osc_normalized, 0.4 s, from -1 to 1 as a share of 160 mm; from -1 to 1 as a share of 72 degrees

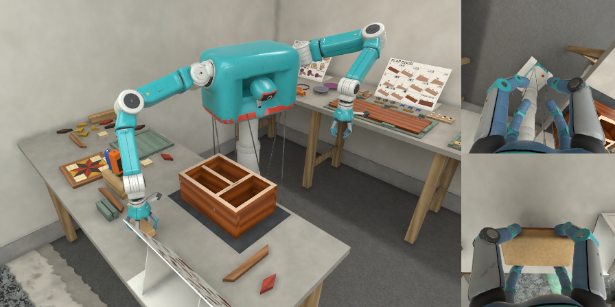R 297 -650 63, 0 -1 -100, 87 -49 0, 71, tips 0 -43 123, 41 0 123, 0 41 123, -39 0 122. L 380 241 274, 1 -1 -100, 100 -4 1, 42, tips 0 28 123, 27 0 123, 0 -27 123, -28 0 123. Base. Camera 1282 -779 967, -75 40 -52, 47 88 -2

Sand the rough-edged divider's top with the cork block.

[0.018, 0.567, 0.408, -0.038, -0.014, 0.434, 0.10, 0.000, 0.000, 0.000, 0.000, 0.000, 0.000, 0.006, 0.000, -0.006, 0.000, 0.000, 0.000, 0.000, 0.000, 0.000, 0.000, 0.000, 0.000, 0.34, 0.000, 0.000, 0.000, 0.000, 0.000, 0.000, 0.000, 0.000, 0.000, 0.000, 0.000, 0.000, 0.000, 0.000, 0.000]
